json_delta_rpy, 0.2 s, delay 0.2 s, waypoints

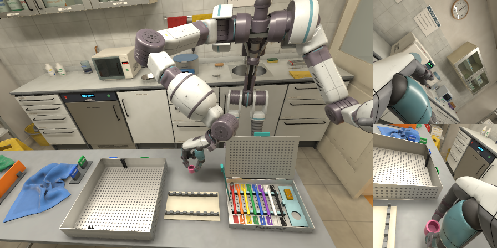R 639 -267 83, 21 -8 -98, -35 -94 0, 12, tips 22 35 153, 23 79 155, 9 55 80. L 760 230 409, 23 -97 1, -97 -23 -12, 119, tips 21 14 152, 30 -130 154, 6 -130 154. Base. Camera 1140 -125 703, -77 -22 -60, -22 97 -8

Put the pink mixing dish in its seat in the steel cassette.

{"right": {"position": {"x": 12.8, "y": 60.2, "z": 14.6}, "rotation": {"roll": -0.1, "pitch": 0.2, "yaw": 17.1}, "grip": 0.00, "thumb": {"thumb_x": 1.1, "thumb_y": 14.6, "thumb_z": -3.7}, "index": {"index_x": 2.0, "index_y": -14.7, "index_z": -4.0}, "middle": {"middle_x": 0.0, "middle_y": 0.6, "middle_z": -1.4}}, "left": {"position": {"x": -0.3, "y": -0.7, "z": 0.4}, "rotation": {"roll": -0.4, "pitch": -0.1, "yaw": 0.0}, "thumb": {"thumb_x": -0.1, "thumb_y": -0.1, "thumb_z": 0.0}}, "base": {"forward": -0.1, "left": -0.1, "turn_left": 0.0}}
